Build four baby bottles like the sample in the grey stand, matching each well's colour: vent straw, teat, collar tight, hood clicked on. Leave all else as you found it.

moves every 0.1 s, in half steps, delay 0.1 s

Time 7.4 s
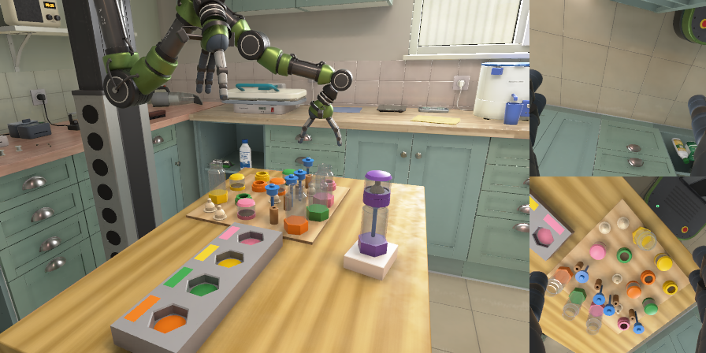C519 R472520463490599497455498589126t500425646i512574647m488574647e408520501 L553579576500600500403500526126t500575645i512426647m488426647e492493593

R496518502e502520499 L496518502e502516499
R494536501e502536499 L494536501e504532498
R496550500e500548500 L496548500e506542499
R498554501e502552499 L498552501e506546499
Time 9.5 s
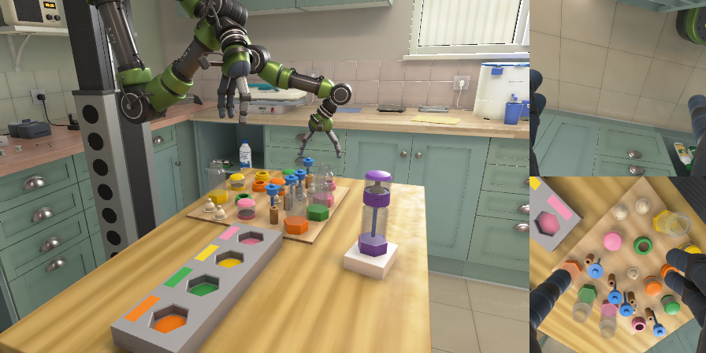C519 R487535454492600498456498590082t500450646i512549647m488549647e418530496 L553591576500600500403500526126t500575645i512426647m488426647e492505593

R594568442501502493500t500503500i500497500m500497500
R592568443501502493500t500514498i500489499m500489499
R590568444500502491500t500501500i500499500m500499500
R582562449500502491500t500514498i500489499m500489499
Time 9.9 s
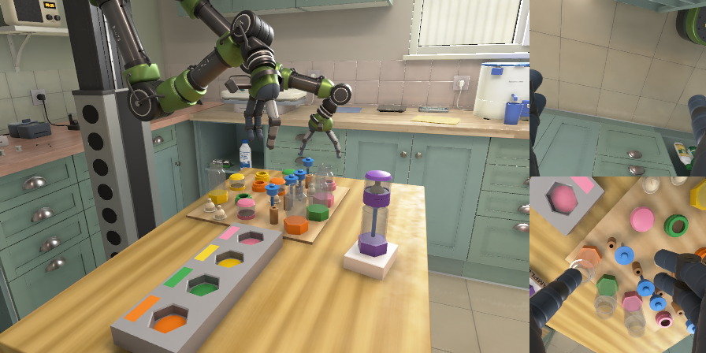C519 R505548443496600499458499591057t500463645i512537646m488537646e429527490 L553591576500600500403500526126t500575645i512426647m488426647e492505593

R570556457501502493500t500498500i500501500m500501500
R553546468t500498500i500501500m500501500
R538536478500500496500
R520522487
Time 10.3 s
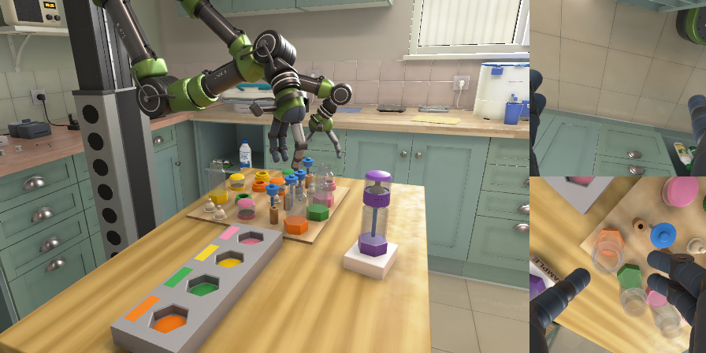C519 R516556436498600500459499591053t500465645i512535646m488535646e434524487 L553592576500600500403500526126t500575645i512426647m488426647e492505593

hold
hold
R498500501
hold
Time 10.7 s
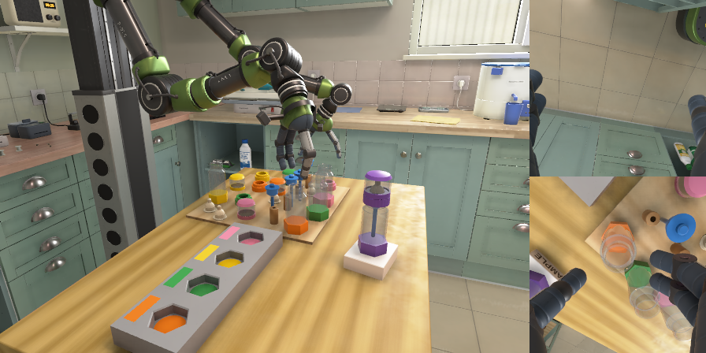C519 R519559435500600500458500591057t500462645i512537646m488537646e435524486 L553591576500600500403500526126t500575645i512426647m488426647e492505593

hold
R498510501
R501522502
R501538502
R501548502
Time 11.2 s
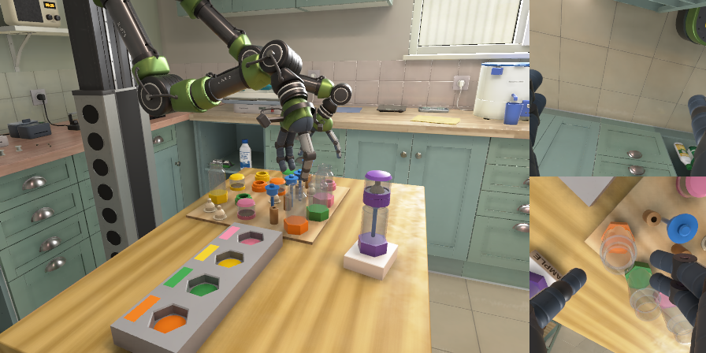C519 R519561435500600500458500591057t500462645i512537646m488537646e435524487 L553591576500600500403500526126t500575645i512426647m488426647e492505593

R498556501
R498556501
R498550501
R498544501
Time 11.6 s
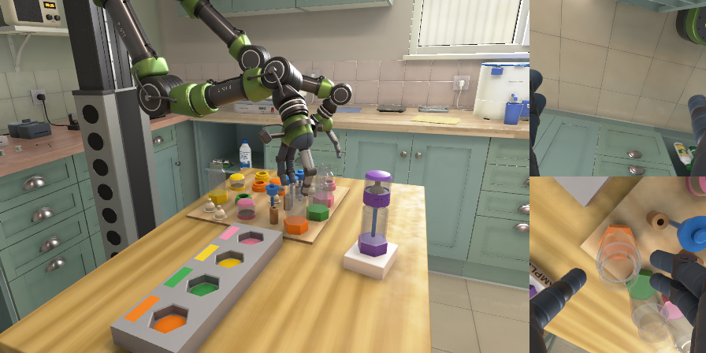C519 R520571435500600500458500591057t500462645i512537646m488537646e434524487 L553591576500600500403500526126t500575645i512426647m488426647e492505593

R498534501
R498526501t500504500i500496500m500496500
R496516502t500505500i500495500m500495500
R496508502i500495500m500495500
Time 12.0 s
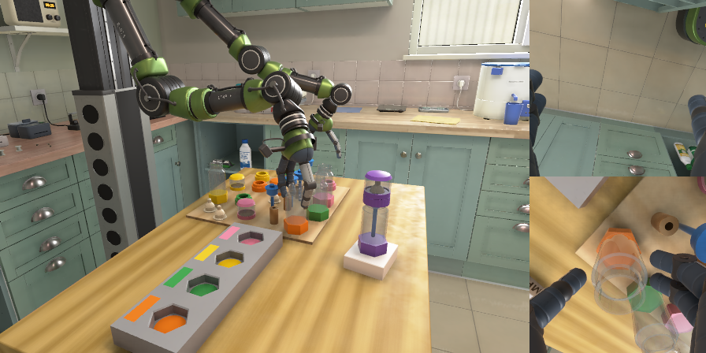C519 R520577435500600500458500591054t500464645i512535647m488535647e434525487 L553591576500600500403500526126t500575645i512426647m488426647e492505593

R496504502t500505500i500495500m500495500
Rt500505500i500495500m500495500
R498500501i500495500m500495500
Rt500501500i500495500m500495500
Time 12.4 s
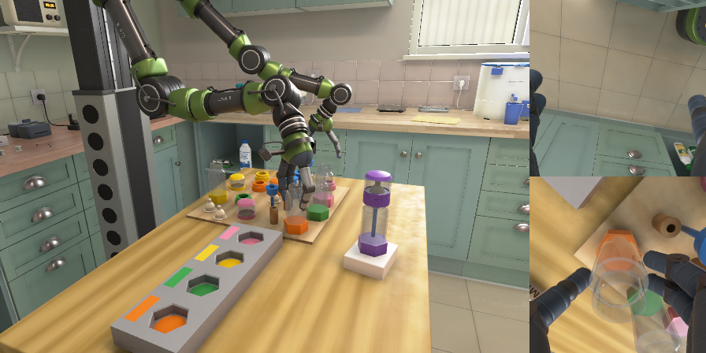C519 R519578435500600500458500591043t500469645i512530647m488530647e433525487 L553591576500600500403500526126t500575645i512426647m488426647e492505593

Rt500502500i500498500m500498500
Rt500508498i500495499m500495499
R498492501t500513497i500492498m500492498
R498482501t500514496i500491497m500491497
R495466496i500489497m500489497
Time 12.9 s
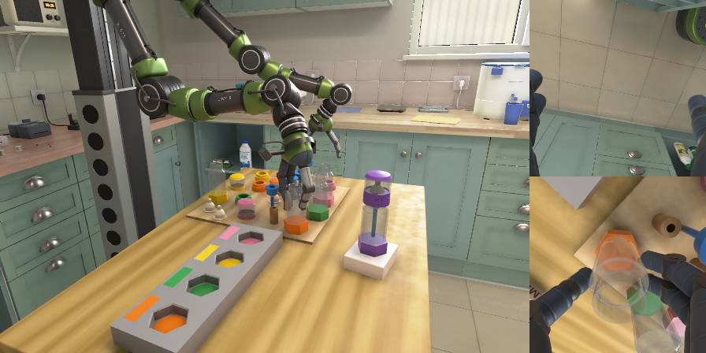C519 R520577435500600500458500591040t500471645i512528647m488528647e433525487 L553591576500600500403500526126t500575645i512426647m488426647e492505593

R489454488500502500500t500513497
R477448469500504500500
R461452446500506500500
R444462423500508500500
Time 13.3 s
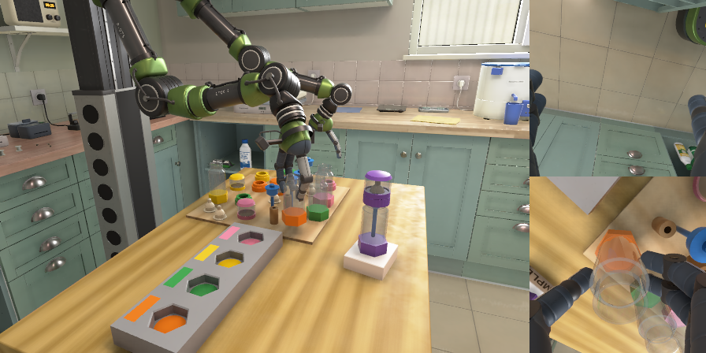C519 R517570430500600500460500592040t500471645i512528646m488528646e433524486 L553591576500600500403500526126t500575645i512426647m488426647e492505593

R430474403502508499500
R423484394502510499500
R420490388500510500500
R421494386500510500500
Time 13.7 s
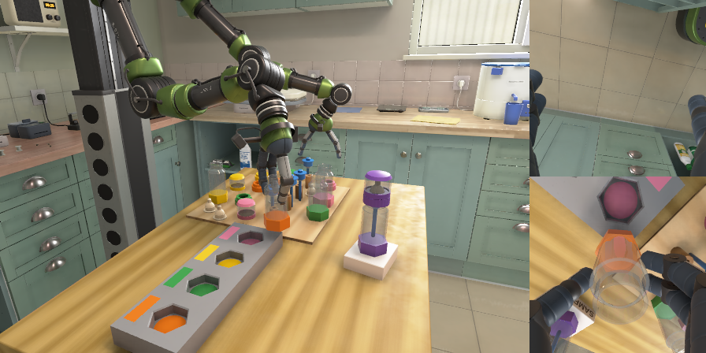C519 R506567415500600501464499593040t500471645i512528646m488528646e430525482 L553591576500600500403500526126t500575645i512426647m488426647e492505593

R421496386500510500500
R420496388500510500500
R419496387498510501500
R420498388501508502500
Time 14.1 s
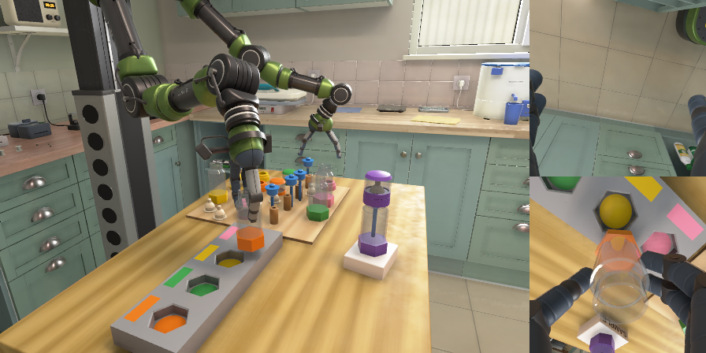C519 R493566396500600502470499595040t500472645i512528646m488528646e428523474 L553591576500600500403500526126t500575645i512426647m488426647e492505593

R419496387500508500500
R420496388500506500500
R420498388498506501500
R425498395498506501500
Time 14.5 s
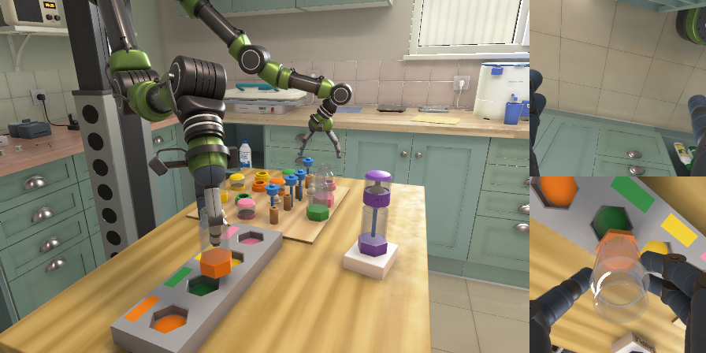C519 R478566373500600502475498597039t500472645i512528646m488528646e426518462 L553591576500600500403500526126t500575645i512426647m488426647e492505593

R431500405
R443502424500504500500
R457506443
R472506463
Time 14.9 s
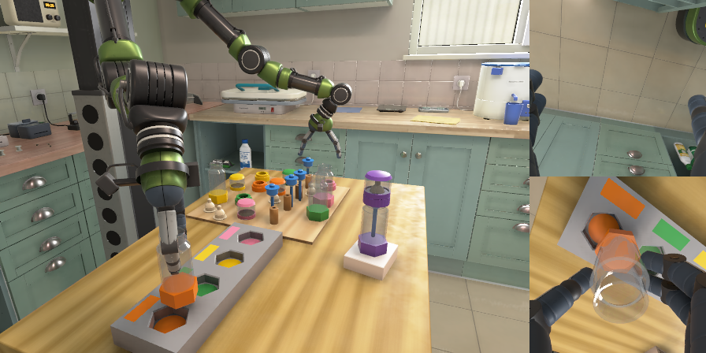C519 R468567359500600503477497597039t500472645i512528646m488528646e425513452 L553591576500600500403500526126t500575645i512426647m488426647e492505593

hold
R493500495
hold
hold
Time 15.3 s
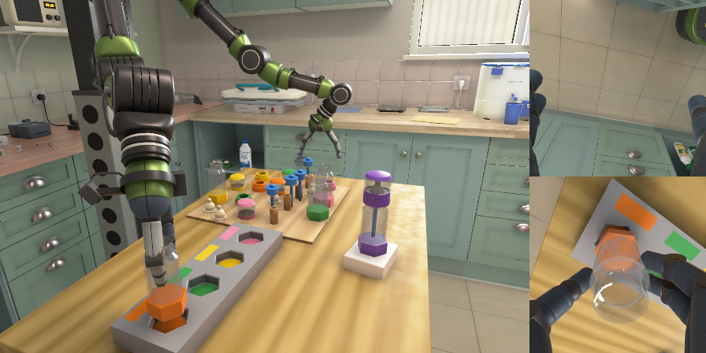C519 R466568356500600502477498597039t500472645i512528646m488528646e424512450 L553591576500600500403500526126t500575645i512426647m488426647e492505593

hold
hold
hold
R500496504
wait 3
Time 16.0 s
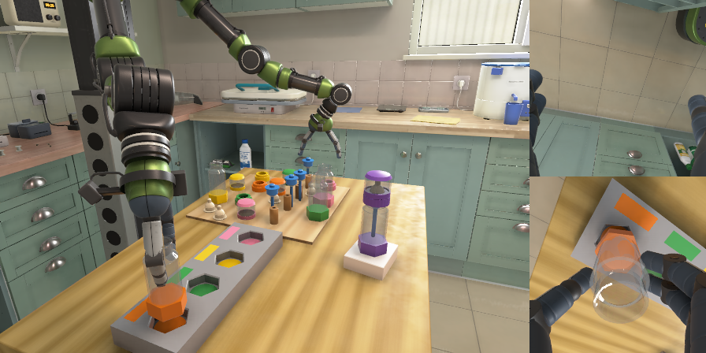C519 R466568356500600502477498597039t500472645i512528646m488528646e424512450 L553591576500600500403500526126t500575645i512426647m488426647e492505593

R498506501500492500500
R497514499500486500500
R496522497500486500500
R499524498500490500500
R498524501
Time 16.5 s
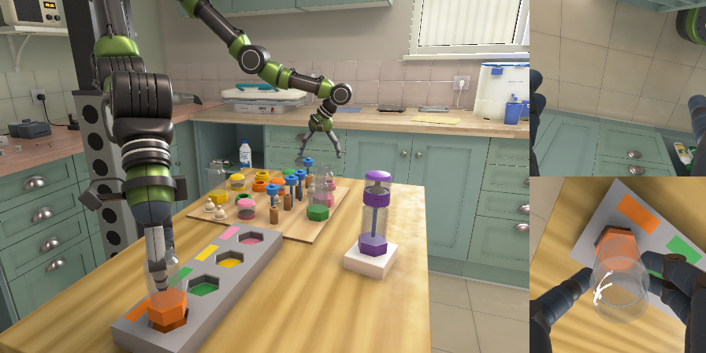C519 R466570356499600502471497596039t500472645i512528646m488528646e424512450 L553591576500600500403500526126t500575645i512426647m488426647e492505593

R499520503
R499516503
R499512503
hold
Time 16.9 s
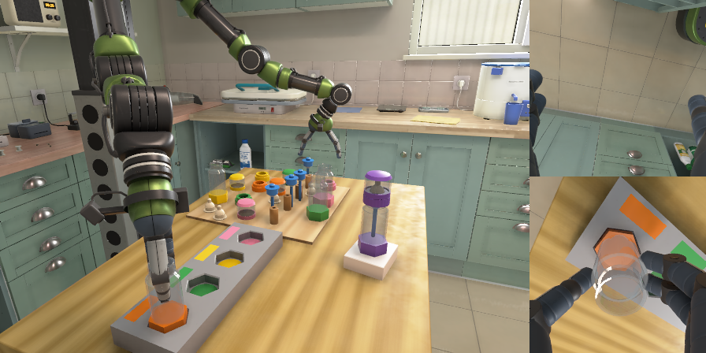C519 R466574356499600503469497595039t500472645i512528646m488528646e424511449 L553591576500600500403500526126t500575645i512426647m488426647e492505593

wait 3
Rt500506499i500495499m500494499
R499496503t500499500i500499500m500499500
R497494504t500499500i500502500m500502500
R497492504t500498500i500503500m500503500
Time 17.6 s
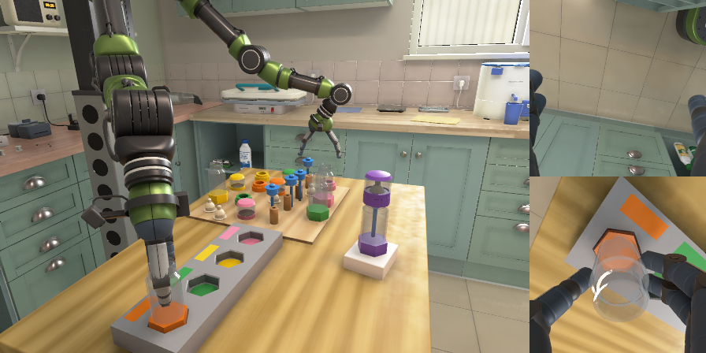C519 R466575356499600503469497595042t500470645i512529646m488529647e424511449 L553591576500600500403500526126t500575645i512426647m488426647e492505593

R498482501t500497500i500504500m500504500
R498468501t500494500i500506500m500506500
R501448502
R505438506i500503500m500503500
